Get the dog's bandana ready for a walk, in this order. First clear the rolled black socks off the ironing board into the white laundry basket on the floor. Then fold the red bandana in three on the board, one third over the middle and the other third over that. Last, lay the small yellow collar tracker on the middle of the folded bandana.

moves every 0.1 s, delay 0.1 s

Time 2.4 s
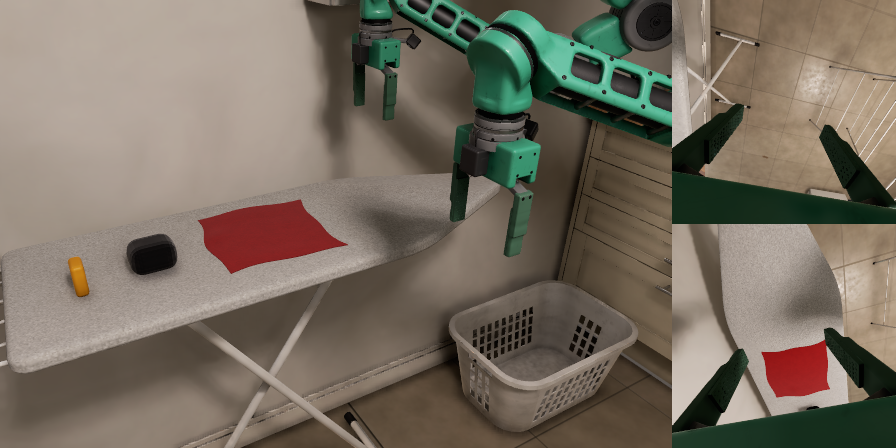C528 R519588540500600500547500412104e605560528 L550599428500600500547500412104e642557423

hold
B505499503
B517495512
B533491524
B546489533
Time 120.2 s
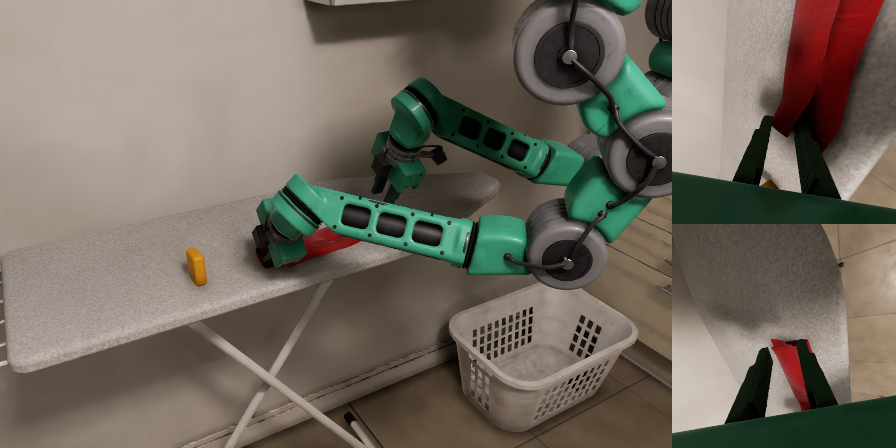C528 R521627510480590539542544420032e622602500 L464640487466569564532572439030e575599421

hold
L499500501
hold
L500500500500500500488
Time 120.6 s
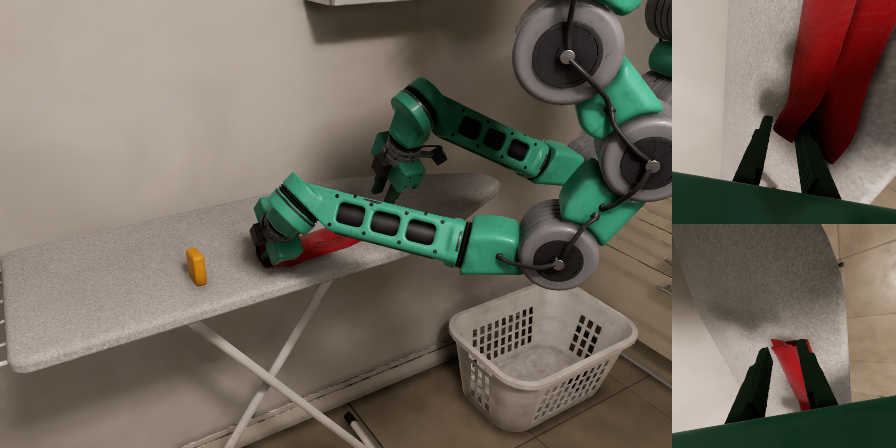C528 R521627510480590539542544420032e622602500 L463640489466569564532572439030e574599421

hold
hold
hold
hold
hold
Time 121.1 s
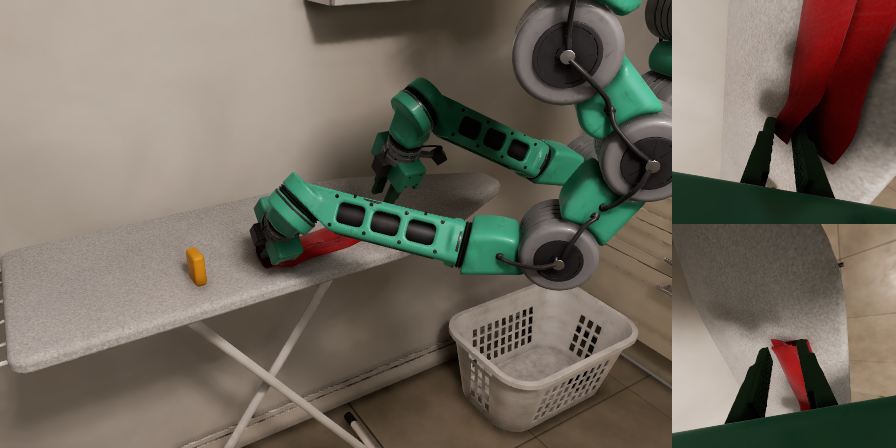C528 R521627510480590539542544420032e622602500 L463641489466569564532572439018e574599421

L500501499500500500489
L501502498
L502504498500500500493
L502504498
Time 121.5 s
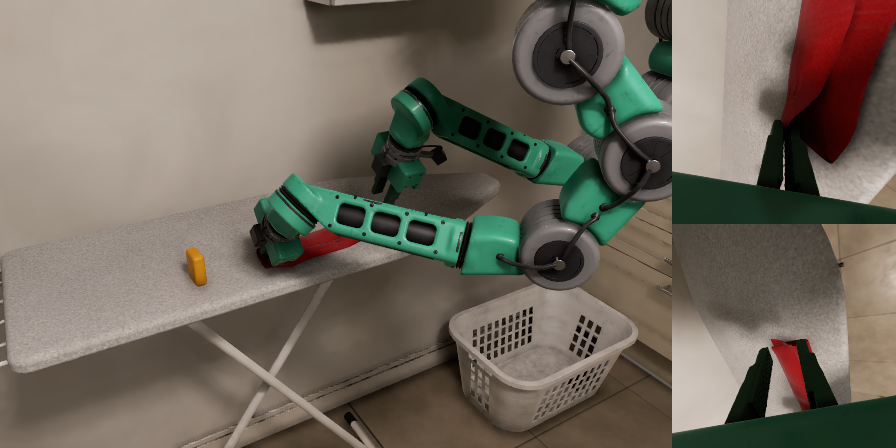C528 R521627510480590539542544420032e622602500 L463641489466569564532572439003e575599421

L501504498500500500495
L501503498
hold
L501501499
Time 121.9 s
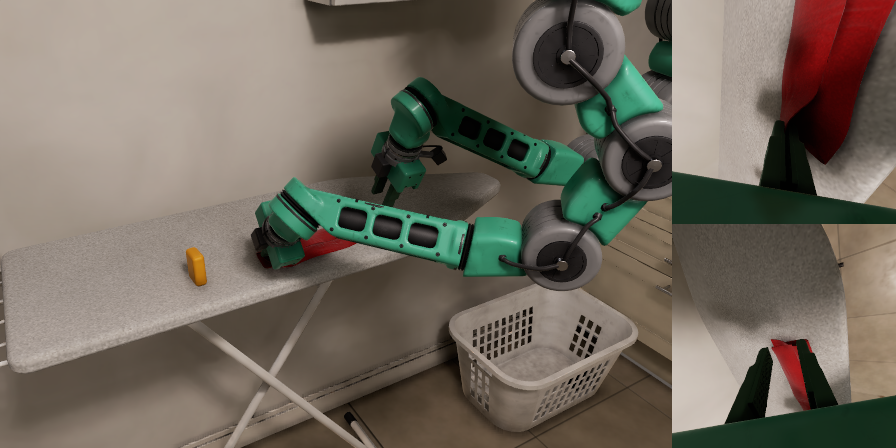C528 R521627510480590539542544420032e622602500 L463642488466569564532572439002e575599420

hold
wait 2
L499495502496500498500
L498489504493500496500
L497485506491500495500
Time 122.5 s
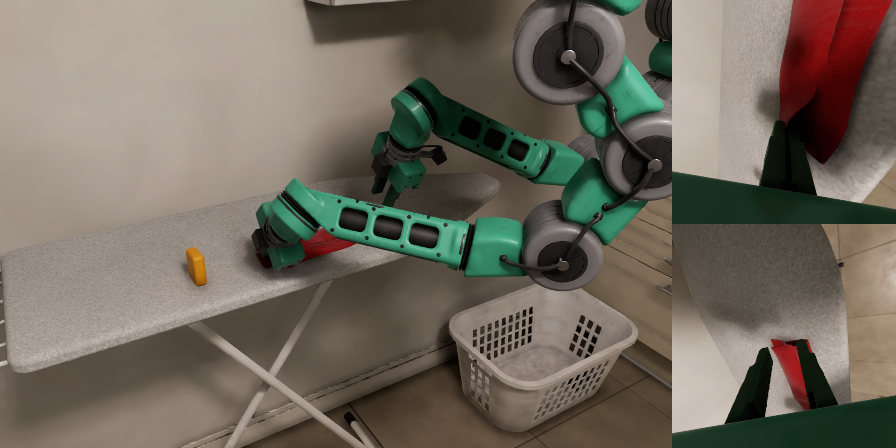C528 R521627510480590539542544420032e622602500 L463642488467571562533570437002e573598421

L498486506490500495500
L499490506490500495500
R500500500 L499492506490500495500
L498495507490500494500
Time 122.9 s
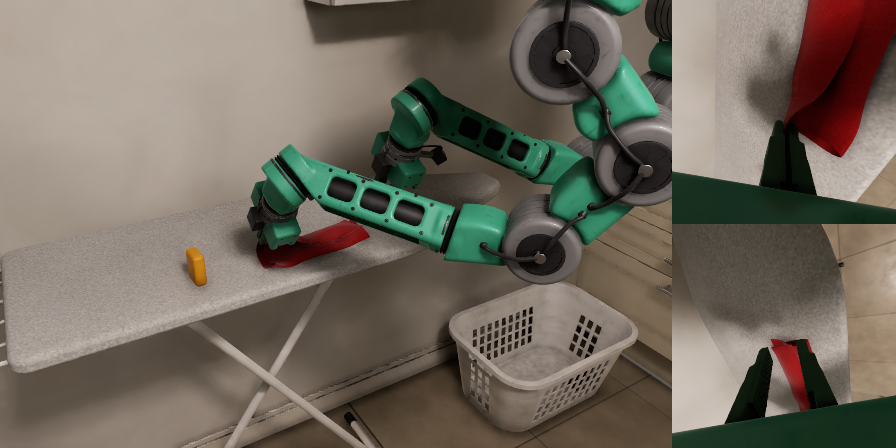C528 R521627510480590539542544420032e622602500 L463637491472581552537559429002e567597423

L498495507490500494500
L498496507490500494500
L498496507490500495500
L498496507490500495500
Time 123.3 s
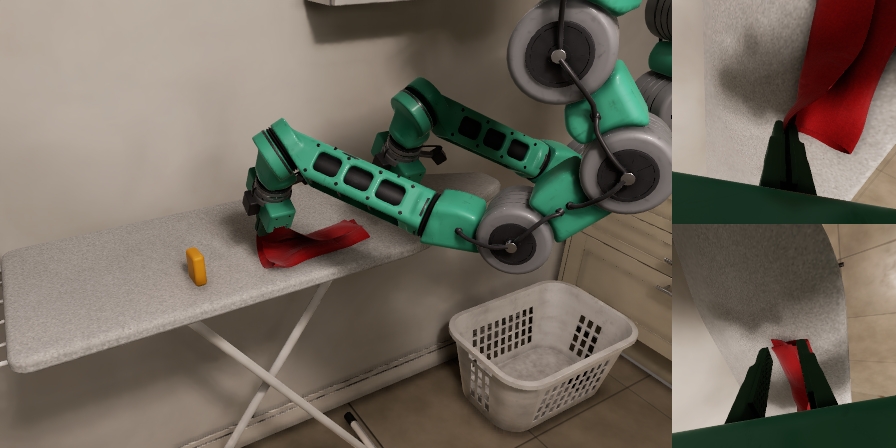C528 R521627510480590539542544420032e621602500 L462635493478589541541546422002e559594427

L498496507490500495500
L498497507491500495500
L499497506492500495500
hold
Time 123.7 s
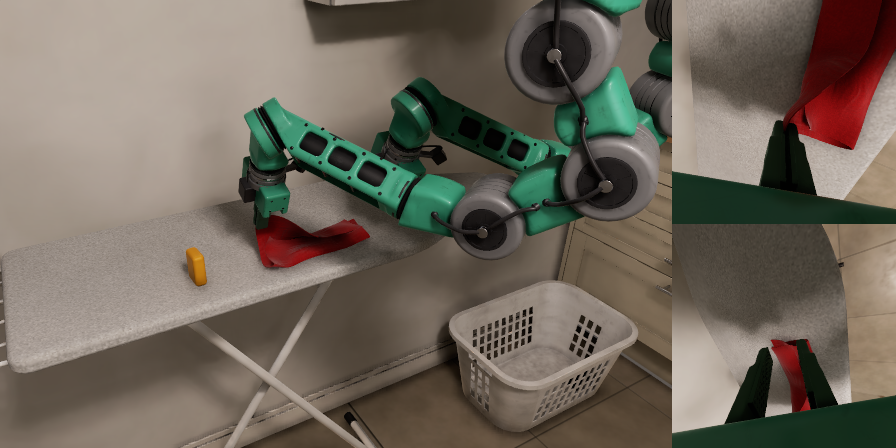C528 R521627510480590539542544420032e621602500 L461634496484594530544534417002e551591432

L500498502
L500500500499500500500
hold
hold
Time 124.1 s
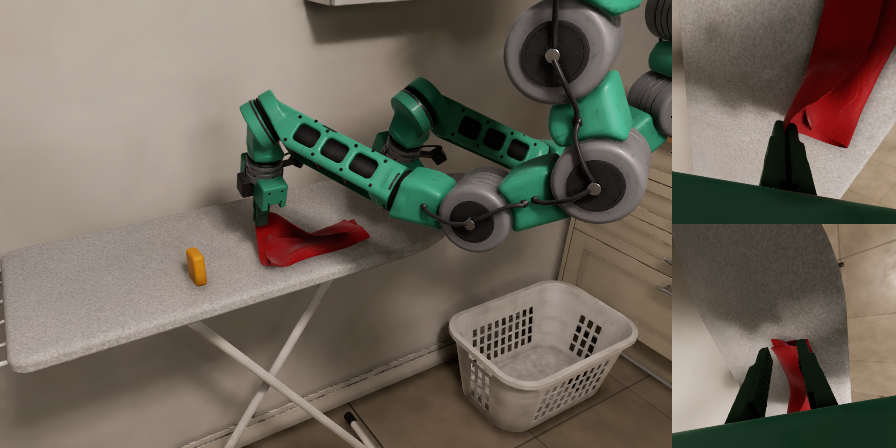C528 R521627510480590539542544420032e621602500 L461633496486595526545530416002e550591433

L500500500
R500500500500500500497
R497501499501497501500 L501499500502501498500
R493503497502492502500e502500500 L501497500504502497500e497502500
R491504495502488503500 L502495499505503496500
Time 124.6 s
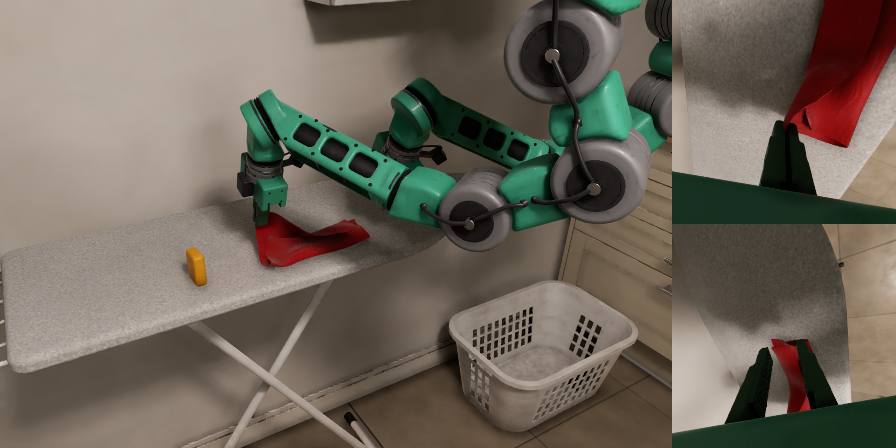C528 R520627510478590539543544422029e622603499 L461633497487595528544531416002e550591432

R490505494502487503500 L503495499505503496500
R491505494503487504500 L503496500505502495500
R490505494503486504500 L503497500505502495500
R490504494503486504500 L502495500505502496500
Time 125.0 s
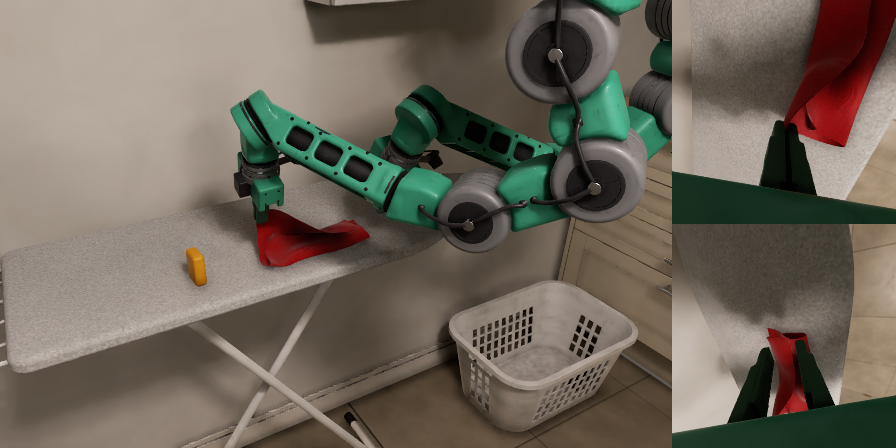C528 R517629508468587537554549432029e625604500 L462631497493594534543534416002e549591432

R490504494503486503500 L502495499505503496500
R490504494503487504500 L503495500505503495500
R490504493502487504500 L502495499505503495500
R490505493502487504500 L502495500505503495500
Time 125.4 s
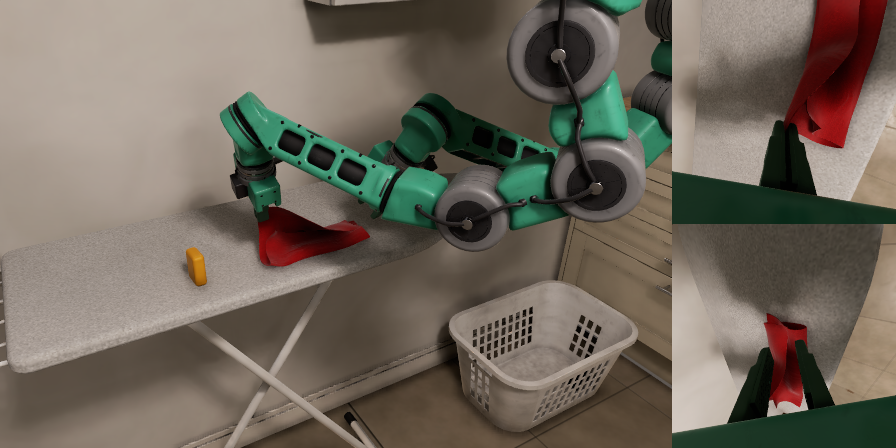C528 R513630506458584534563554444029e629606500 L463629496500591541543537417002e547590432

R490504493503487503500 L502496499505503496500
R490505494503486503500 L502495500505502496500
R490504493503486504500 L503495499505502496500
R491504493502486504500 L503495500505502495500
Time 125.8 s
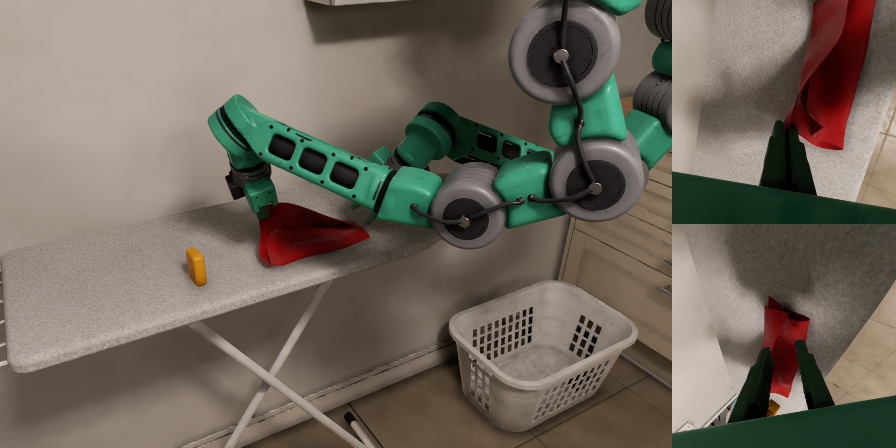C528 R509632503449581529569559458029e631607501 L464628496507588546542540418002e546589431

R490504493502487504500 L503495499506503495500
R490503494502488503500 L502495499505503495500
R492504494503489503500 L502495499505502496500
R495503496502492502500 L501497500
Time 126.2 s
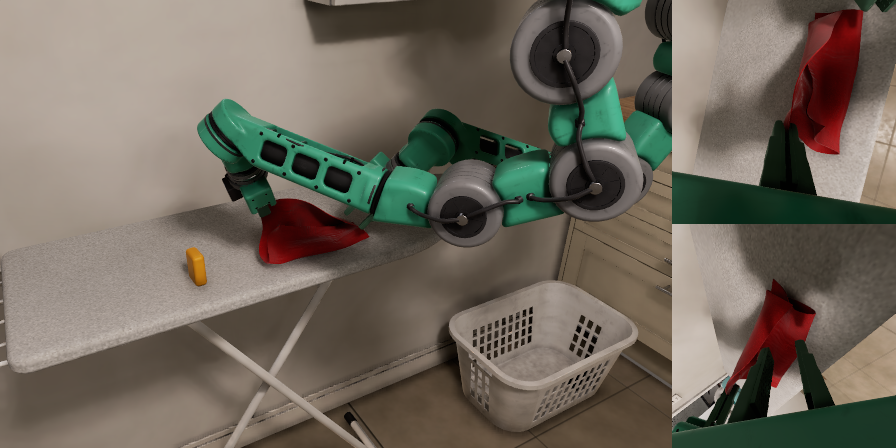C528 R505633501441578522573563472029e633608501 L465626496514584552542543420002e544587431

L501499500
hold
hold
hold
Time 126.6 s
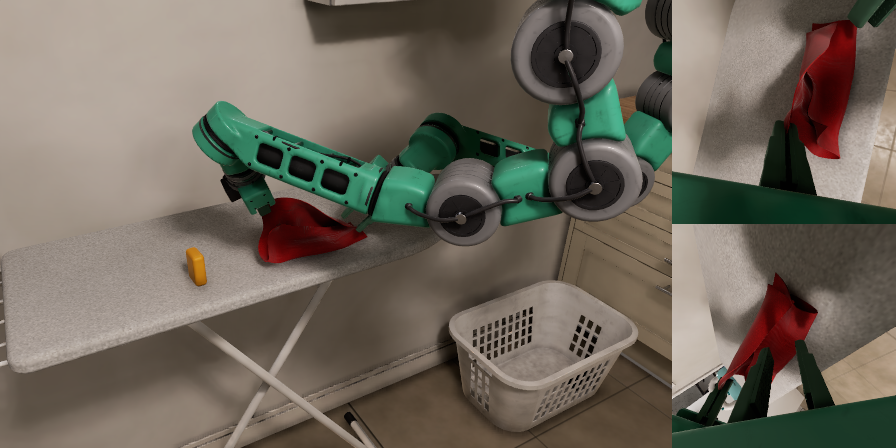C528 R504634500439577520573564477029e634608501 L465625496515583554542544420002e544587431

hold
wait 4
R497500504500503500505
R494500508500507500500
R492500511500509500500
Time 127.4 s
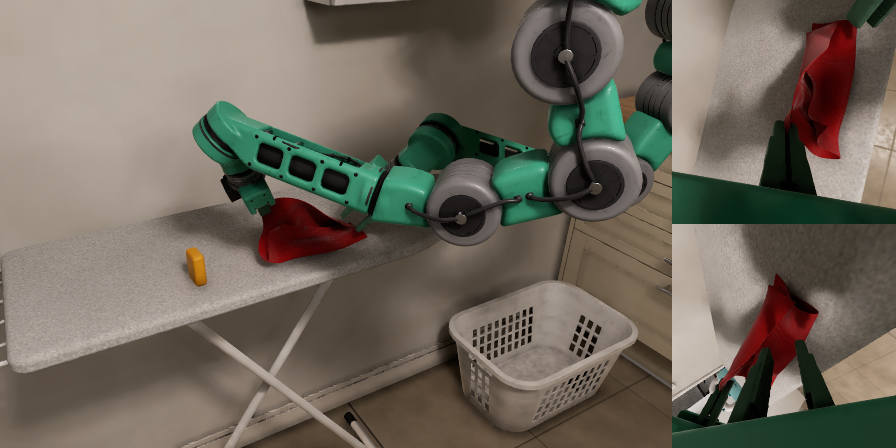C528 R503634501440577522572564474029e632608501 L465625496515583554542544420002e544587431

R492500511500509500500
R493504511500509500500
R494506511500508500500
R496509512500508500500
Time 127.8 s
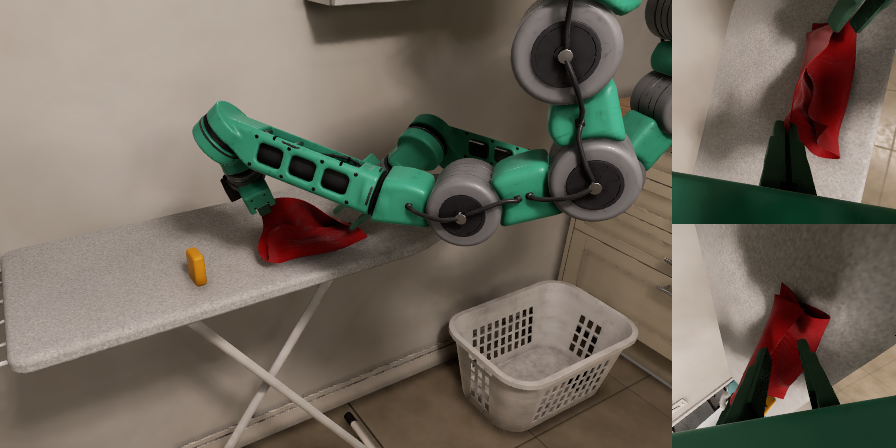C528 R501635505443577529569564466034e628607501 L465625496515583554542544420002e544587431

R496509512500508500500
R497509512500507500500
R498506510500506500500
R499503510500506500500
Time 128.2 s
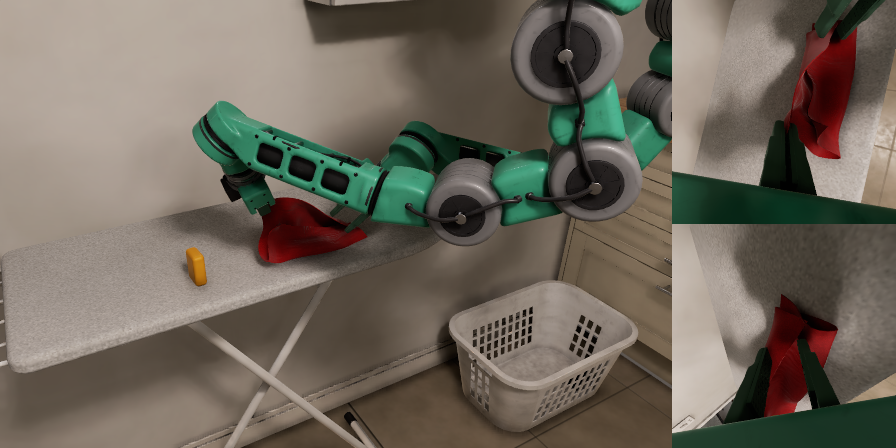C528 R499638510446577534565564459034e626607501 L465625496515583554542544420002e544587431

R499502509501506500500
R500502508500506500500
R502502506500506500500
R503501506500506500500
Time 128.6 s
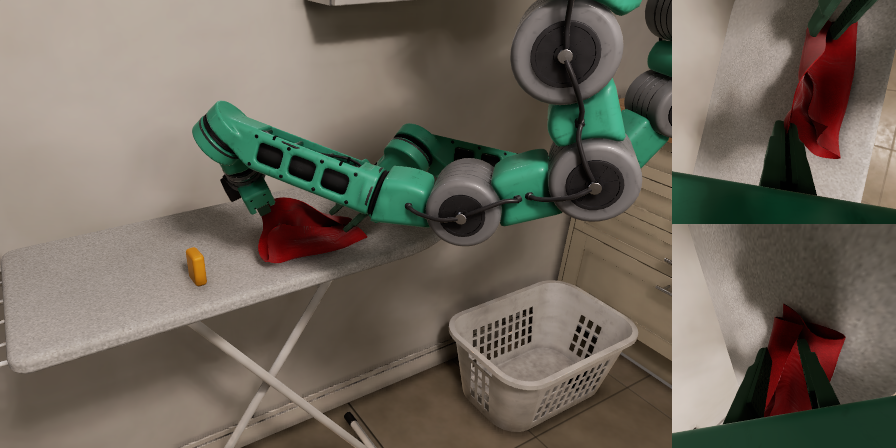C528 R500639513449577538562564454034e625606501 L465625496515583554542544420002e544587431

R503501505500506500500
R504500505500506500500
R504500504500506500500
R505501504500506500500
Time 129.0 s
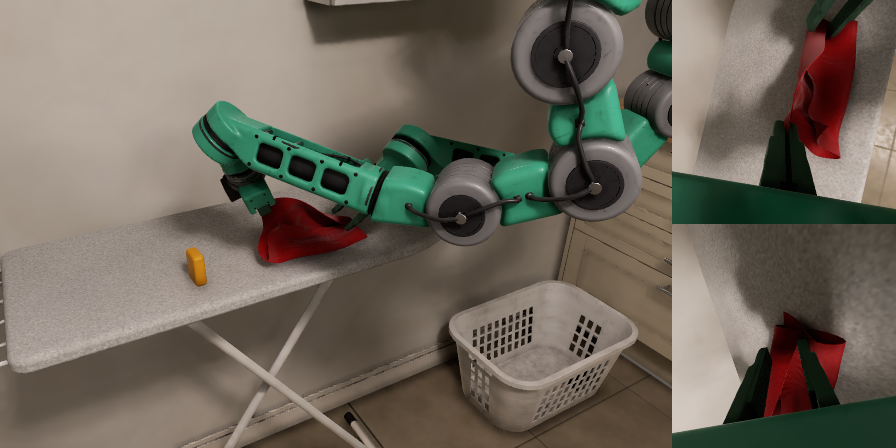C528 R501639514451577542558564450034e624606501 L465625496515583554542544420002e544587431

R505501504500506500500
R505501504500506500500
R505501504500506500500
R505501503500506500500
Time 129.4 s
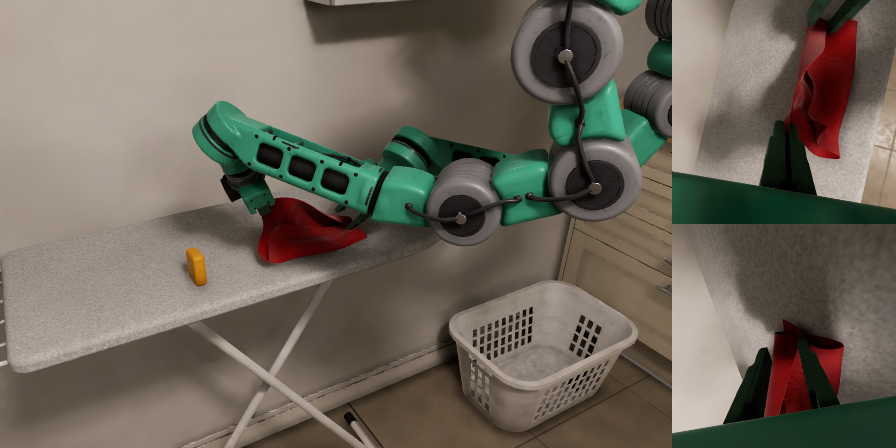C528 R503639516455577546553564445034e624606500 L465625496515583554542544420002e544587431

R504501504500506500500
R504501503500506500500
R504500504500506500500
R503500502
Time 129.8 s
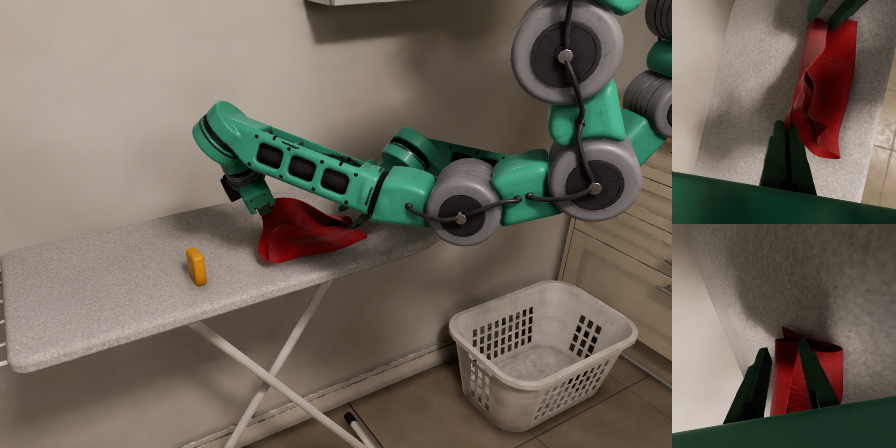C528 R504640517459577549549564441034e623606500 L465625496515583554542544420002e544587431

hold
hold
R500500500501500500488
hold
R501500499500500500500
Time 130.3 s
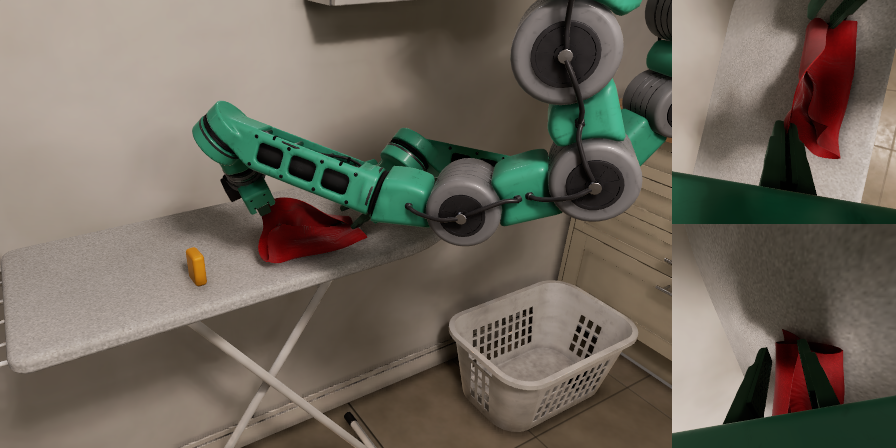C528 R505640518459576551548565441034e623606500 L465625496515583554542544420002e544587431

hold
hold
hold
R500501500500500500486
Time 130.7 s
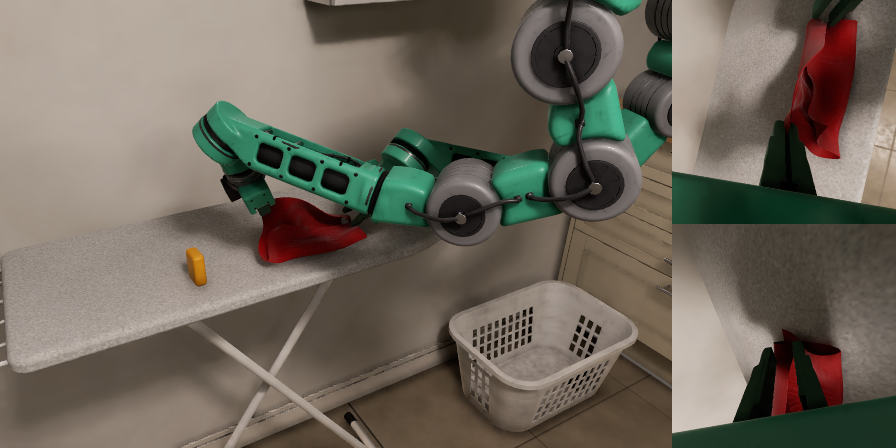C528 R505640518459576550548565441022e623606500 L465625496515583554542544420002e544587431

R500502499
R501503498500500500482
R502503497
R503504497
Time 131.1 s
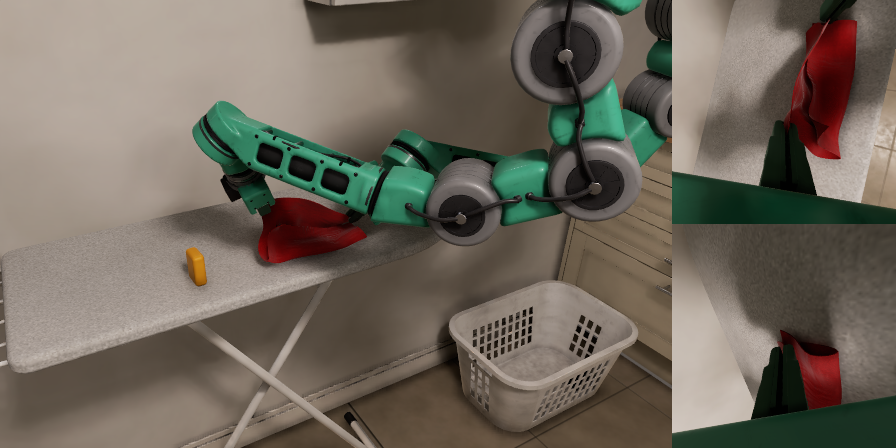C528 R505641517459576550548565441002e624606500 L465625496515583554542544420002e544587431

R503504498
R502503498
hold
hold
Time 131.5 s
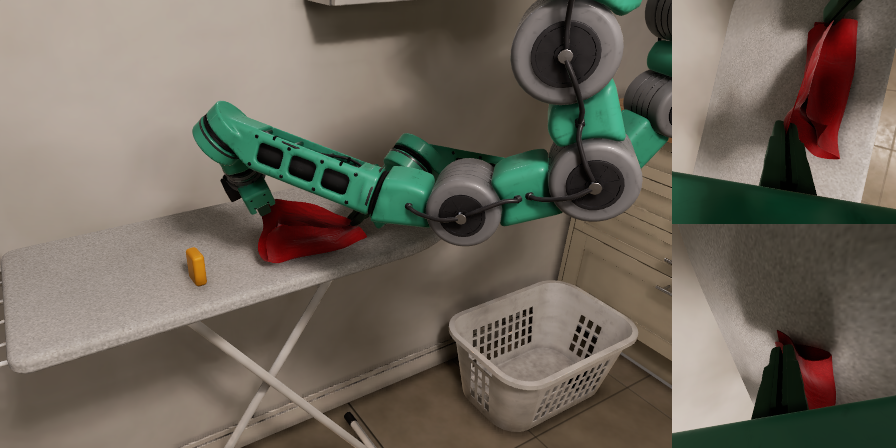C528 R506642516459576550548565441002e624606500 L465625496515583554542544420002e544587431

hold
R503487501496501499500 L503491498
R506473502493501499500 L506483497
R507461502490501500500 L508477495501501500500
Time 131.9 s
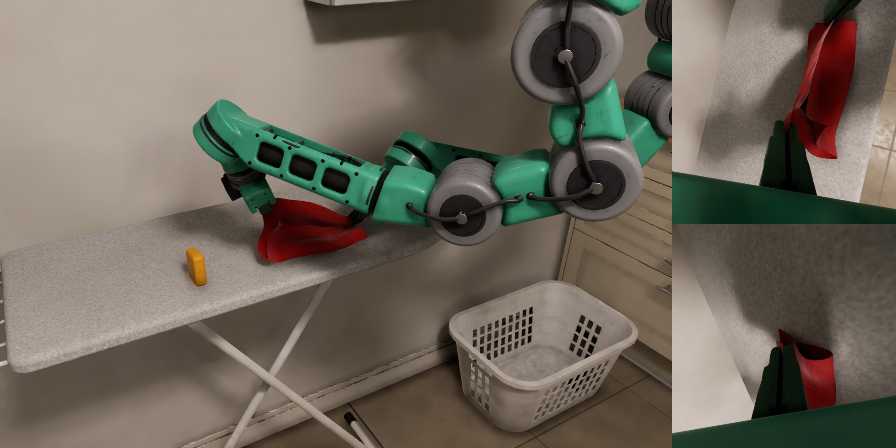C528 R507637516460579547548562438002e624606500 L466622495515583554542544421002e545587431

R509460502489502499500 L510478495
R511459500490503499500 L512476493501500500500
R512459497492503500500 L514474491501500500500
R515461493493503501500 L515473489502500501500
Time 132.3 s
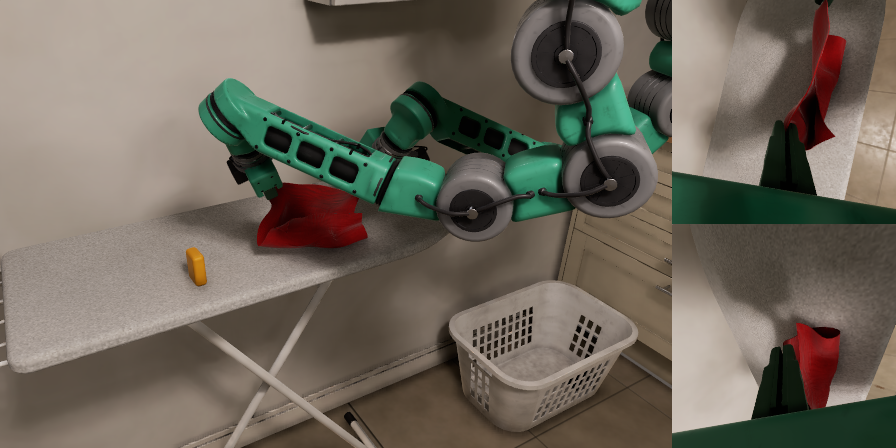C528 R511622516461584538546553429002e623604501 L470613493515582555542545421002e548584429

R518463490494503501500 L516474489e515496494
R519462489496503501500 L517473490502500501500e512501495
R519462488497503501500e500495497 L518473491e511501496
R520464489497502501500e499496497 L517474492e509501497
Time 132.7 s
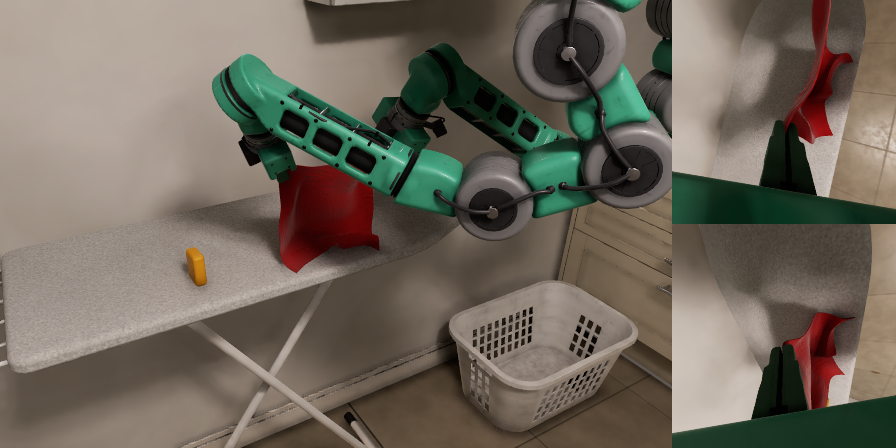C528 R518607512461585534542550424002e624601501 L477603489513581557541548422002e553584427

R520463490497502501500e498495497 L517474493501501500500e507500497
R520465493 L516475494e505502498
R517471495e500494499 L514480496e506498498
R511482497e499494498 L509488498
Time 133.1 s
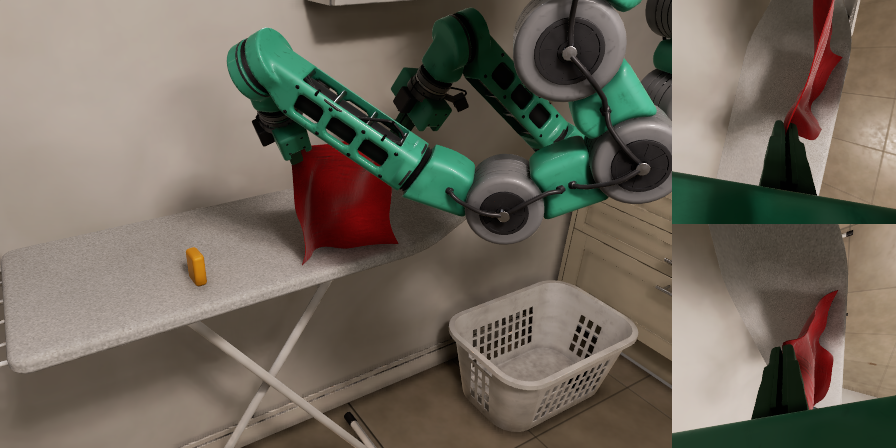C528 R525594509460586532540548422002e624599500 L483593486513581557540548422002e556584426

L504495499
hold
hold
hold
